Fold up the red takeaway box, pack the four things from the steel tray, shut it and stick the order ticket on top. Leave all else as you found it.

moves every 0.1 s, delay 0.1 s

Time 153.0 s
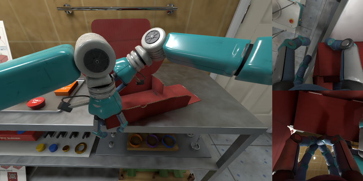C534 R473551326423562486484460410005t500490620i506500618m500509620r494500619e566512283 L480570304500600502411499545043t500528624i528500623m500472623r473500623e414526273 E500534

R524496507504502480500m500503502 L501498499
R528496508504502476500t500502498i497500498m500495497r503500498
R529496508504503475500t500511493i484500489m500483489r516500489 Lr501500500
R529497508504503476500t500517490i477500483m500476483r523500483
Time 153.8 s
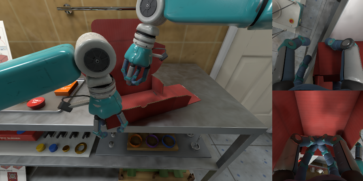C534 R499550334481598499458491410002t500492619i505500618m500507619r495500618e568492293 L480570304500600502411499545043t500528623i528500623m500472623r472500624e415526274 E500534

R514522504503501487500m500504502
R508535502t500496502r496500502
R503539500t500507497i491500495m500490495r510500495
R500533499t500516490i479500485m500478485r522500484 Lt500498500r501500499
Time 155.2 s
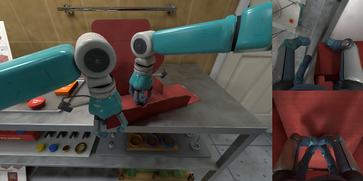C534 R503572336493600502457499410000t500493617i505500618m500507618r495500618e560500290 L480570304500600502411499545042t500528623i528500623m500472623r472500623e415526274 E500534

Ri478500483m500476483r523500482 L500499501
Ri478500484r522500483
Rt500512493i479500485m500477484 L500499501
Ri480500485m500478485r521500484
Rt500511494i480500486m500479486r520500485 Lr502500499
Rt500510494i482500487m500480487r519500486
R500511498t500509495i483500488m500481488r518500487 Lt500499499
R501514498m500482489r518500488
R501515497t500508496i484500489r517500489e498504498 Lr502500500
Rm500483490
Ri485500490
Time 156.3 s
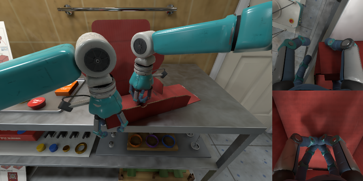C534 R503572336492600502457499410000t500493618i505500618m500507618r495500618e560499291 L480570304500600502411499545042t500528623i528500623m500472623r472500623e415526274 E500534

Rr516500489 L500499501
Lt500501500i499500500m500501500
L499499503500499501500t500496499i493500498m500506498r507500498
Rt500507497i486500491m500484491r515500490 L497499505500498501500t500488496i482500493m500517493r518500493
L496500506500498500500t500479491i471500485m500528485r529500485
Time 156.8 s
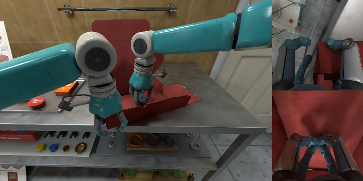C534 R503572336492600502457499410000t500493618i505500618m500507618r495500618e560499291 L479570305499600502410498544034t500525622i522500621m500478621r477500622e415526275 E500534

L496499505t500474485i468500478m500532478r534500477
L497498504t500481489i481500488m500520488r522500486
L498497505t500482488i482500487m500520487r512500493
L499497503t500482489i483500488r511500494
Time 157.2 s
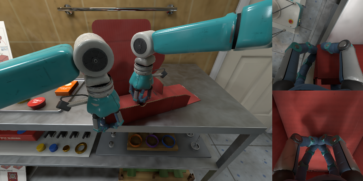C534 R503572336492600503457499410000t500493618i505500618m500507618r495500618e560499291 L478570305499600501410499543014t500517619i509500616m500490616r492500615e414526274 E500534

L498497502m501518487r511501494
L498498503500500500500t500483490m501518487r512501494
R502515496 L499498503499500500500t500484490i484501487m501517487r513501493
L499498503499499499500i484501487m501517487r513501493
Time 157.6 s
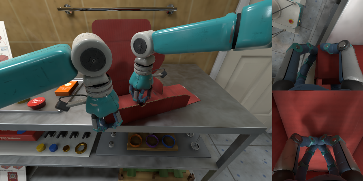C534 R503572337492600503457499410000t500493618i505500618m500507618r495500618e560499291 L478570305500600501410500544012t500516619i507500616m500491616r490500616e413526274 E500534

L499497502i484501487m501517487r513501493
L498497502502500498500i484501487m501517487r513501493
L498496502505500496500i484501487m502517487r513501493
L498496502505500496500i484501487m502517487r514502492
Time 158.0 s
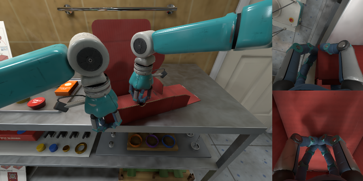C534 R503572336492600503457499410000t500493618i505500618m500507618r495500618e560499290 L477570305504600503410502543010t500515618i506500615m500492616r490500617e411527272 E500534

Li485501487m502516487r514502492
Li485501487m502516487r515502490
Lt500487491i485501487m502516487r515502491
Li485502487m502516487r515502491
Li485502487m502516487r515502491
L500498503i485502486m502516487r515502491
L500499503i485502486m502516487r515502491
L500500503i485502486m502516487r515502491
L500502503i485502486m502516487r514502491
L500503503i485502487m502516488r514502492
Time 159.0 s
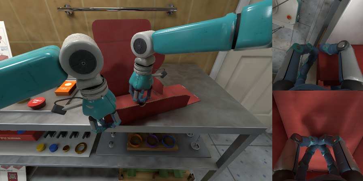C534 R503572337492600503457499410000t500493618i505500618m500507618r495500619e560499291 L477570305506600505410503543008t500514618i506500614m500492615r489500617e410527272 E500534

Li484502486m502516487r514503492
Li484502487m502516488r514503493
Li484502487m502516488r514503493
Li484502487m502516488r514503493
Rt500506497m500485491 Li484502487m502516488r514503493
R502512497t500504499i489500494m500488494r512500493 L500502502i484502486m502516487r514503492
R501508497t500498502i499500499m500497499r502500499 Li484502486m502516487r514503492
R501503498t500491505i510500504m500508504r491500504 L499502501i484502486m502516487r514503493
R500499500t500490505i512500504m500511504r488500504 L499501500i484503486m502516487r513503493
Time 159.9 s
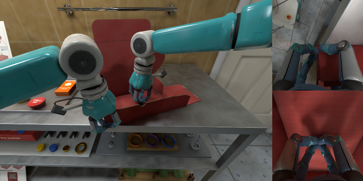C534 R503571336493600502457499410002t500492618i506500619m500507619r494500619e560499290 L477570304506600506410503543008t500514618i506500614m500492615r489500618e410527271 E500534

R500485501t500488505i511500504m500510504 Li484503486m502516487r514503493
R501467500t500491504i507500503m500507503r495500502 Li484503486m502516487r514503493
R494461498499499506500t500503501i498500501m500498501r503500501 Li484503486m502516487r514504493
R484469496498499513500 Li487500490m501517486r514504492
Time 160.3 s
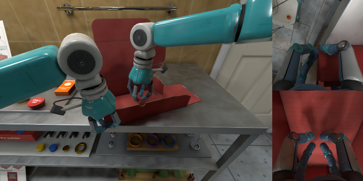C534 R502562336491600501457498410023t500481624i516500623m500517623r484500623e564494292 L477570304506600506410503543008t500514618i505500614m500493615r489500618e409527271 E500534

R476479494496498519500t500507499m500495500r505500500 Lm501517486r514504492
R471484493496497523500t500506500i495500500m500495500r506500500 Lm502517486r514504492
R470486493496497524500t500505500m500495500r506500500 Lm502517486r514504492
R470486493496498524500t500505500i496500500m500495500r506500500 Lm502517485r514504492
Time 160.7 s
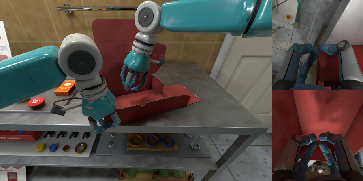C534 R491553334463593496463481409009t500490623i511500623m500512623r490500624e567498291 L477570304506600506410503543008t500514618i505500614m500493615r489500618e409527271 E500534

R469485494496498525500t500506500i495500500m500494500r506500500 Lm502517486r514505493
R469485494496497525500t500506500i495500500m500494500r505500499 Lm502517485r514505492
R471486493496497523500t500505499i495500500m500494499 Lm502517485r513505492
R472486494496498522500t500505498i496500498m500494498r507500497 Lm502517485r513505493
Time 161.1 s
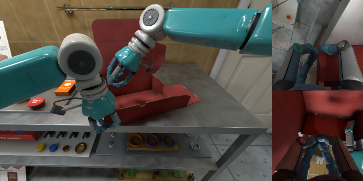C534 R476547331432572489477464409002t500493625i508500624m500508625r493500625e565506287 L477570304506600506410503543008t500514618i505500614m500493615r489500618e409527271 E500534

R478495496497499517500t500507496i492500496m500492495r510500495 Lm502517485r513505493
R487508497498499510500m500492496 Lm502517485r513505493
R495511498500500505500t500507496m500492496 Lm502517485r513505493
R499506498500500502500m500492496 Lm502517485r513505493
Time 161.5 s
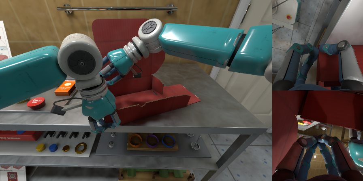C534 R468547330418555485487457410000t500494625i508500624m500507624r493500625e560511284 L477570304506600506410503543008t500514618i505500614m500493615r489500618e409527271 E500534

Lm502517485r513506493
Rr509500495 Lm502517485r513506493
Lm502517485r513506493
R500503500 Lm502517485r513506493
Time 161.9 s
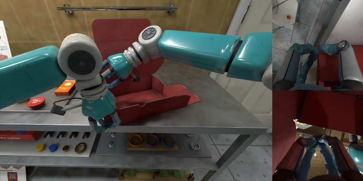C534 R468548329418555485488457410000t500494624i508500624m500507624r493500625e560512283 L477570304506600506410503543008t500514618i505500614m500493615r489500618e409527271 E500534

R501509501t500506496 Lm502517485r513506494
R501512501i493500496r508500495 Lm502517485r513506494
R501510500 Lm502517485r513506494
R501508499t500506497r508500496 Lm502517484r513506493
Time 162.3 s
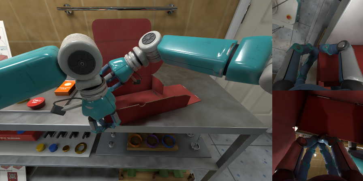C534 R468551330417554485488457410000t500493624i506500623m500507624r493500624e558512283 L477570304506600506410503543007t500514618i505500614m500493615r489500618e409527271 E500534

R501510500t500506497i495500497m500493496 Lm502517485r513507493
R501513500t500506497r508500496 Lm502517485r513507493
R502515501i498500499 Lt501485489m500515489r515505490
R502517502t500506497 Lm500515490r516505490
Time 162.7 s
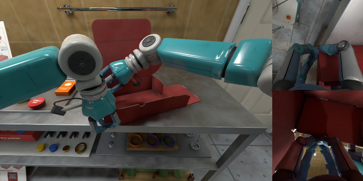C534 R468553330417553485489457410002t500493624i503500621m500508625r493500625e557513283 L477570305506600506410503543007t500513617i505500614m500493614r488500618e409528271 E500534

R502520502t500517489i484500489m500477484r524500484 Lr516505490
R503521501t500525480i473500475m500465469r535500468 Lt501486490r516505490
R503521501t500529476i469500469m500461462r539500461 Lr516505490
Rm500462463 Lr516505490
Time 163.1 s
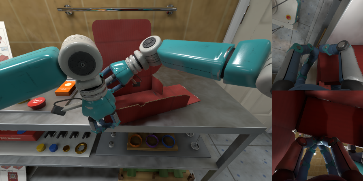C534 R468553331416553485489458410000t500495623i502500620m500507623r495500624e556513283 L477570305506600506410503543006t500513617i505500614m500493615r488500618e409528272 E500534

Lr516505490
Lr516505490
Lr516506490
Rt500529477i469500471 Lr516506490
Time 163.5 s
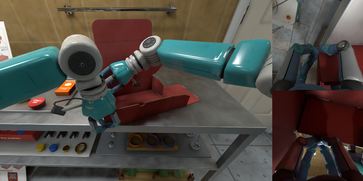C534 R468553331416553485489458410000t500495623i502500620m500506623r495500624e556513283 L477570305506600506410503543006t500513617i505500614m500493615r488500618e409528272 E500534

R502519500t500527479i470500472m500463465r537500464 L500500500r517506489
R502513500t500518487i480500484m500474479r526500478 Lr517506489
R501507500t500501496i500500498m500494494r505500494e503498502 Lr517506489
R500501500t500491500i512500503m500507499r492500499e503497503 Lt501486491r517506489
R500492499t500494500i509500503m500505500r494500500 L500499500r517506489
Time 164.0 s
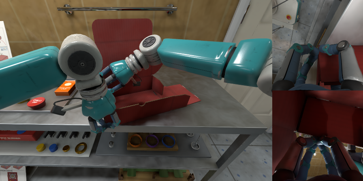C534 R468553330417554485488457410002t500493622i503500620m500508623r493500623e558512283 L477570304506600506410503543006t500513617i505500614m500493614r488500618e409527271 E500534

R502480499500501499500t500488501i516500504m500511501r487500501 Lr517506489
R508474498501501498500t500483501i523500503m500518501r481500501 Lr517506489
R523482495501503495500t500477500i526500501m500524500r475500500 Li488500491m500514490r516506489
R537493491501505493500t500474500i528500500m500528500r472500500 Lt501492495i495500497m500507496r508506495
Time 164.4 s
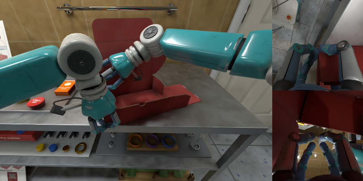C534 R471545330419557487486458410031t500477623i522500623m500521623r479500623e567511284 L477570304506600505410503543006t500513617i505500614m500493615r488500618e409527271 E500534

R546498486501506491500t500473500i528500500m500529500r471500500 Lt501493496i497500498m500505497r506506496
R548498483501506490500t500478500i523500500m500524500r477500500 Lr506506496
R547498480502506489500i515500499m500515499 Lt501491495i494500497m500508496r509506496
R546498477502506489500e549490489 Lt501488494i491500496m500511495r512506495
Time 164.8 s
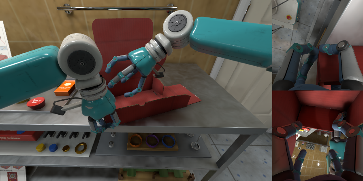C534 R491545323427568495471463412092t500447624i552500624m500552624r448500624e589511280 L477570304506600505410503543007t500513617i506500614m500493615r488500618e409527271 E500534

R545499473501506489500 Lt501488494r512506495
R543501471501507489500 Lt501488494i491500495r512506494
R542503470502507489500 Lt501486492i488500492m500514491r515506491
R542505471502506489500 Lt501484490i485500489m500517488r519506488
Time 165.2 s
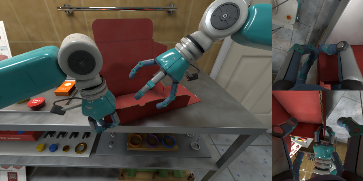C534 R511546312440580504456471415100t500443623i557500623m500556623r444500624e608506273 L477570304506600505410503543006t500513618i505500616m500493616r488500619e409527271 E500534

R542508472502506490500 Lt501482487i482500486m500520485r522506485
R540510474502506490500 Lt501481487r523506484
R534509479501505491500 L500499498500502500500r523506485
R528508484501504493500 L499498496500504500500r523506485
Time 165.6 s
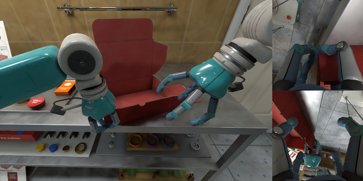C534 R529550300453588512445482419100t500443623i557500623m500556623r444500624e621503264 L477570304506600505410503544005t500512618i505500615m500494616r488500619e409527271 E500534

R526508486501504494500 L497498495500506501500t501484489i485500488m500517487r520506487
R526509485501504494500 L496499493500508501500t501482488i482500486m500519485r523506484
R526509485502504493500 L496499492500509500500t501482487i482500485r523506483
R526509486502504493500 L496499492500509500500t501482487r523506483
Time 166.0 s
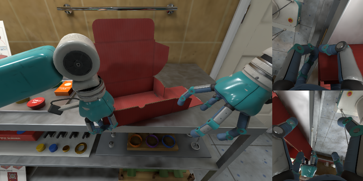C534 R541554293463591516438488422100t500443623i557500623m500556623r444500624e628501256 L476570302506600505415502552004t500512618i505500616m500494616r488500620e407527271 E500534

R525509486501504494500 L496499492500510500500t501483488i483500486r523506484
R525509486501503494500 L496499492500510500500t501488493i489500493m500512492r515506491
R525509485501503494500 L496499492500509500500t501486491i487500490m500514490r518506489
R525509485502504494500 L496499493500508500500t501488493i489500493m500512492r515506491
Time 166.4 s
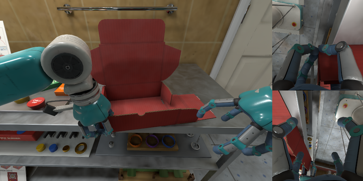C534 R552558287473594520433496426100t500443623i557500623m500557623r444500624e634498248 L474570299507600504423503564005t500512619i505500616m500494616r488500620e403526270 E500534

R525509485502504494500 L497499494500507500500t501486490i487500490m500515489r518506488
R526509485501504494500 L497499495500506500500t501483488i484500487m500518486r522506485
R525509485501504494500 L498499496500504500500t501482487i482500485m500519484r524505483
R521508486502503494500 L499499497501503501500t501482487r524505483
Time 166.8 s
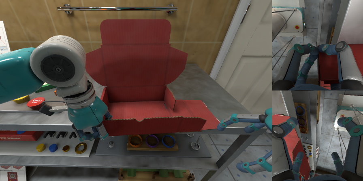C534 R564563281483596523429504430100t500443623i557500623m500557623r444500624e638495240 L473570297507600503430503571005t500512618i505500616m500494616r488500620e401525270 E500534

R512504492 Lt501482488r524505483
L500499500500500500500t501483488r524505483
R500499500 Lt501483488r524505483
Lt501483488i482500486m500519485r523505484
